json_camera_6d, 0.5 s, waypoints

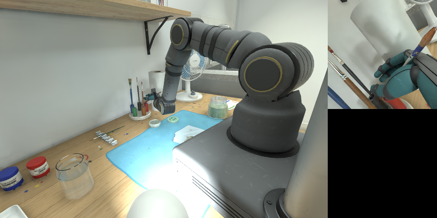R -99 -65 853, -86 -4 51, 48 -35 80, 14, tips 12 26 105, 20 52 106, 6 53 105. Base. Camera 1128, -6 -92 -39
{"arm": {"position": [-0.099, -0.065, 0.853], "rotation": [-0.148, -0.935, -0.323, 0.484, -0.353, 0.800], "gripper": 0.014, "thumb": [0.012, 0.026, 0.105], "index": [0.020, 0.052, 0.106], "middle": [0.006, 0.053, 0.105]}, "base": [0.000, 0.000, 0.000]}

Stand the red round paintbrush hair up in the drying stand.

{"arm": {"position": [-0.091, -0.047, 0.851], "rotation": [-0.341, -0.927, -0.159, 0.465, -0.313, 0.828], "gripper": 0.014, "thumb": [0.012, 0.026, 0.105], "index": [0.020, 0.052, 0.106], "middle": [0.006, 0.053, 0.105]}, "base": [0.000, 0.000, 0.000]}
